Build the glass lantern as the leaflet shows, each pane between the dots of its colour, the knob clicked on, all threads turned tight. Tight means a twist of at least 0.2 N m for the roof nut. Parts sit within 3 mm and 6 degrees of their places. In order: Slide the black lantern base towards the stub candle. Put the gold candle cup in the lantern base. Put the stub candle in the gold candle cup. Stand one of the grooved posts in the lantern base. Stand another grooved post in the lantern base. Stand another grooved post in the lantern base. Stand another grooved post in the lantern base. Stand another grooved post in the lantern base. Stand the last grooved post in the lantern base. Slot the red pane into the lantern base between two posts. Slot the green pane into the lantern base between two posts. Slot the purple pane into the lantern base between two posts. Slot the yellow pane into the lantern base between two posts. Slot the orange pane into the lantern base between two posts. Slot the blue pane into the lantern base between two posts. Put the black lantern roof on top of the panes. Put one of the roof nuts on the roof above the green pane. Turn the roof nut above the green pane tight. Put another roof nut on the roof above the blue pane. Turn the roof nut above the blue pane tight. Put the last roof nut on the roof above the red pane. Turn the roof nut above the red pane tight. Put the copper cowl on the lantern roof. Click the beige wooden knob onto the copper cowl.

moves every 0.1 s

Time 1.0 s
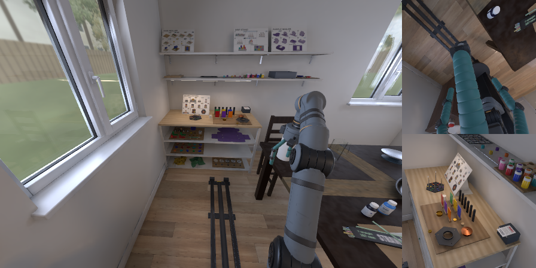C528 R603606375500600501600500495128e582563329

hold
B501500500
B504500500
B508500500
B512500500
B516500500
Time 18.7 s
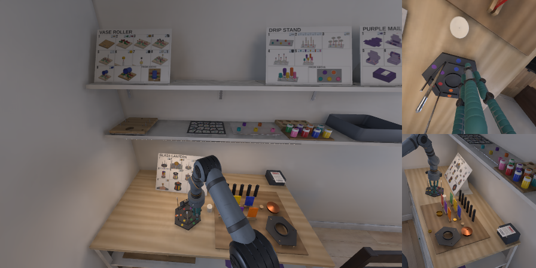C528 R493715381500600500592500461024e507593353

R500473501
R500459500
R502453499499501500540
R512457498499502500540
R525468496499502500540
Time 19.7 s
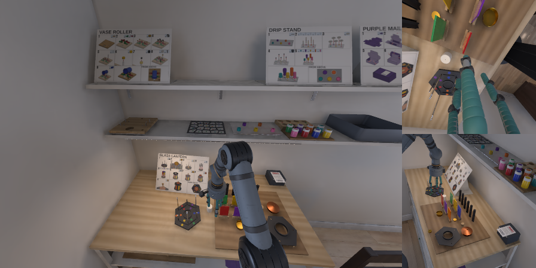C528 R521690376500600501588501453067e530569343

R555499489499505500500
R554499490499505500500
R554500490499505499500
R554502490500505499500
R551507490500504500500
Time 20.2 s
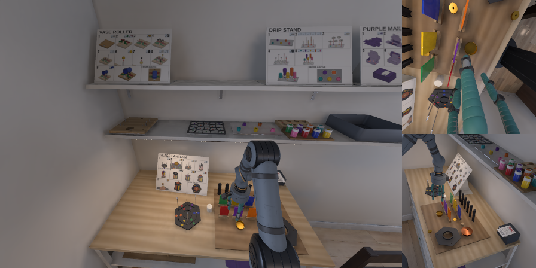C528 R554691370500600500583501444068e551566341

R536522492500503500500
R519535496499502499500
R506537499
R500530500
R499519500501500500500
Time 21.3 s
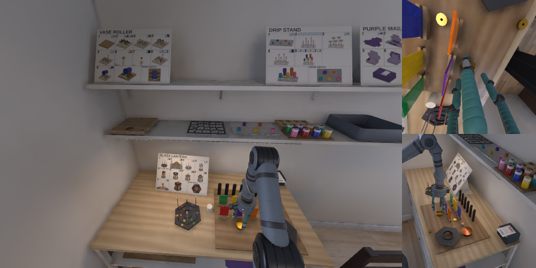C528 R562709369500600500581500442068e560580352

R500509501
R500518502
R500521502
R500519502
R500516500
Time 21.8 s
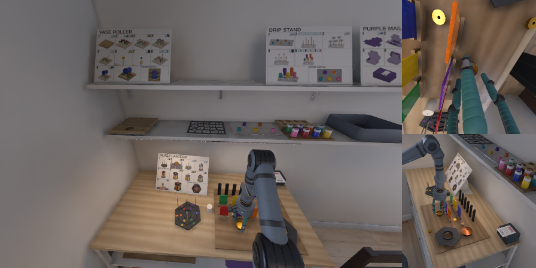C528 R562717369500600499581500442068e560587356

R500512500
R500506500
R500502500
hold
R500500500500500500475
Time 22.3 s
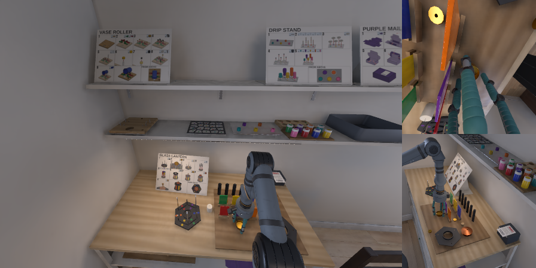C528 R562721370500600500581500442067e561590358

hold
R500500500
hold
hold
hold
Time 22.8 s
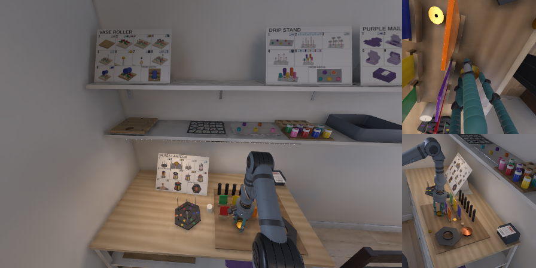C528 R562721370500600500581500442050e561590358

hold
R500500500500500500492
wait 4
R500488500
R500474500
R500460500
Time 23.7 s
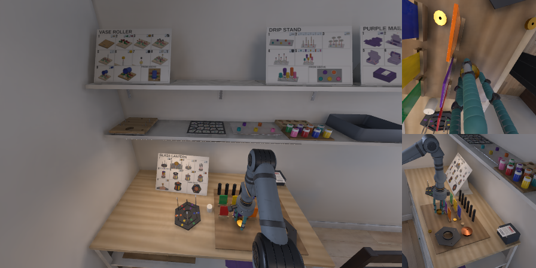C528 R562715369500600500581500442049e560585355

R500451500
R499447501
R495449502499499500500
R477465506499496500500
R458483510500492500500
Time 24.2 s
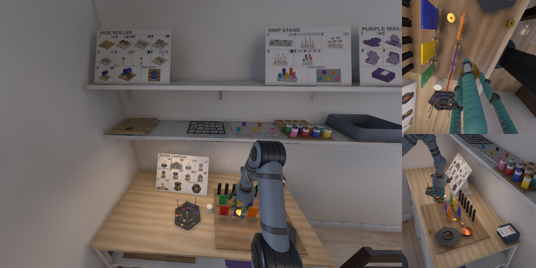C528 R555690371499600500584501445049e555567341

R447492513500490499500
R446494513500490500500
R447494512500491501500
R448494511501491501500
R447495512501490500500
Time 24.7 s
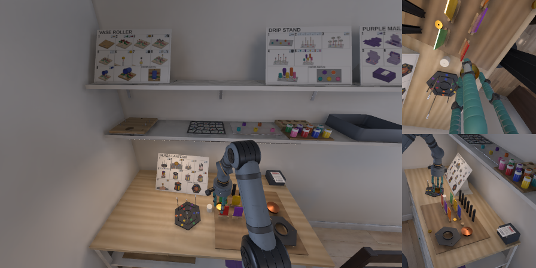C528 R529687377500600500592500460049e536567342

R446495512500490500500
R447494512500490501500
R449494512501490501500
R448495512501490501500
R447497512501490500500
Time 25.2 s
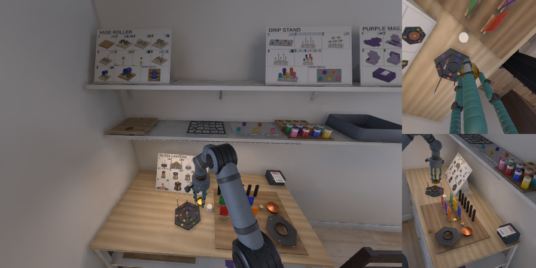C528 R500684383500600500598500478049e517572343

R449505511501490500500
R454515510501490501500
R466530508501490501500
R478542506501491501500
R488545504501494501500
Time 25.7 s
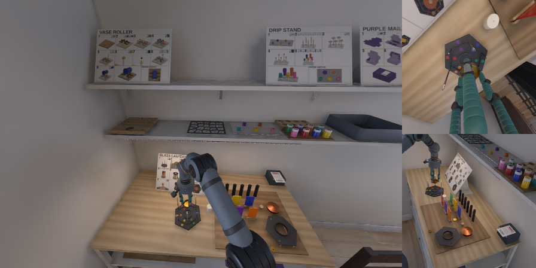C528 R478698388500600500600500498049e502587348

R495541502501496501500
R499532501
R501523500
R501516500
R501511500
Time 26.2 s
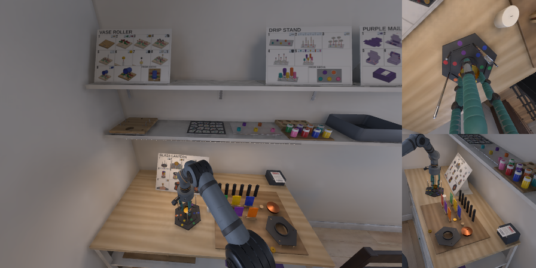C528 R477711388500600501600500500049e499598351

R501505500
hold
hold
hold
hold
R500505499501500500500
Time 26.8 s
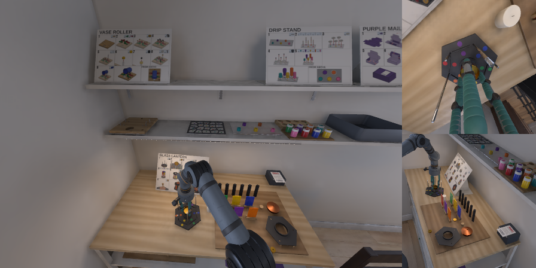C528 R477713388499600501600501500049e499598352

R500510499502500500500
R499510499
R499507499501499500500
hold
hold
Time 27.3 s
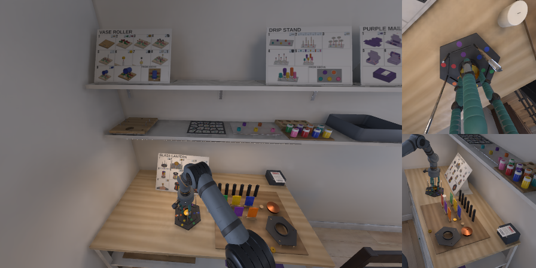C528 R477717388499600503600501501049e498600352

hold
R500501500
R500503500
R500504500
R500504500
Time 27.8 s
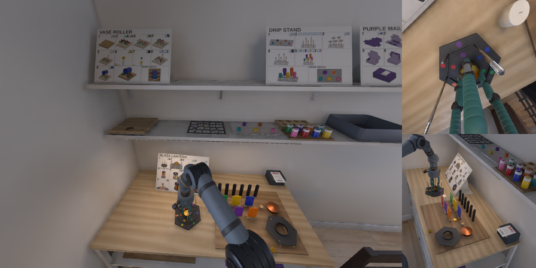C528 R477718388500600503600500501049e498601352

R500504500
R500503500
R500502500
hold
hold
R500501500500500500511
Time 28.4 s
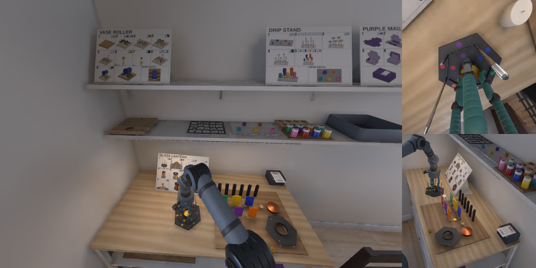C528 R477719388499600503600501501049e497602352

hold
hold
hold
R500500500
hold
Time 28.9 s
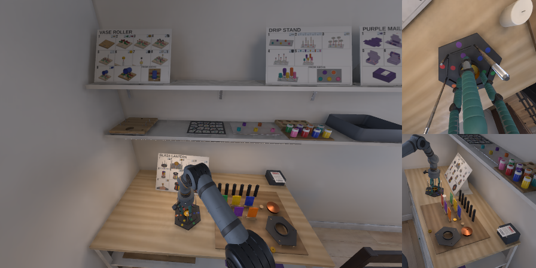C528 R477720388499600503600501501061e497603352

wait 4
R499501500
hold
hold
R499490500
R499477500
R500464500
R501456500
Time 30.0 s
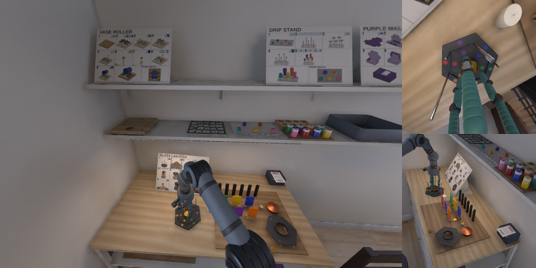C528 R477711388499600503600501501061e498596350

R501451500
R502450501500501499494
R510454502499502499500
R521459505
R536475509498502500500
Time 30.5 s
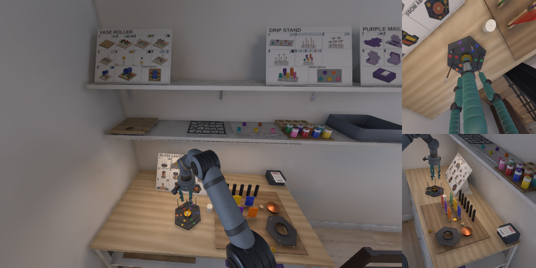C528 R480687389500600504600500499055e505579344

R547491511498503500500
R551502512498503500500
R548507511499503500500
R540520508499503500500
R531533506499503499500
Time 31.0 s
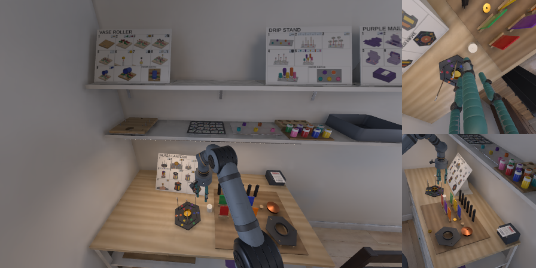C528 R505687394499600501600501494055e521579350

R522539505499503499500
R515537504
R511530503500502500500
R509523502
R507515501
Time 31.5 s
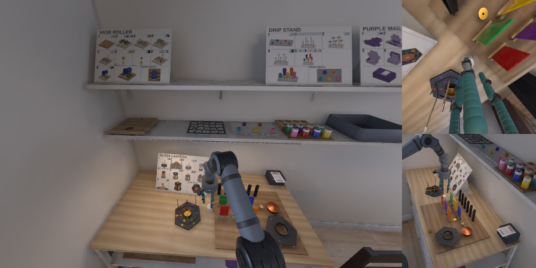C528 R514705396500600499599500490055e524590357

R504509501
hold
R500501500
hold
hold
hold
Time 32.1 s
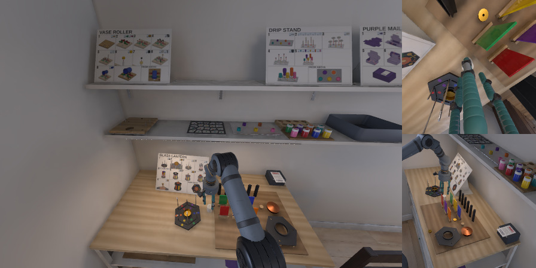C528 R515708397500600500599500490055e525592358

R500508501
R499517502
R499521502
R499520501
R500517500
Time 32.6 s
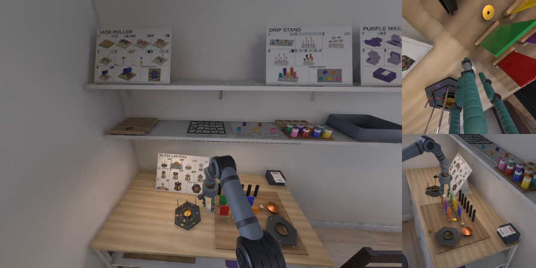C528 R515716397500600499599500490055e524598360

R500512500
R500507500
hold
hold
R500499500501500500474
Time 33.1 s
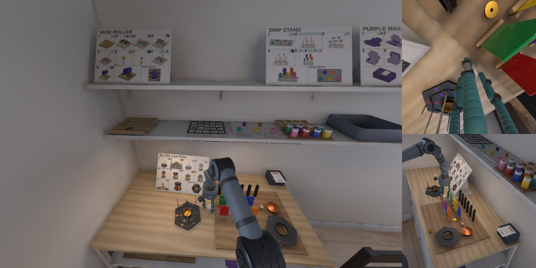C528 R515719397500600500599500490055e524601361

hold
hold
hold
hold
hold
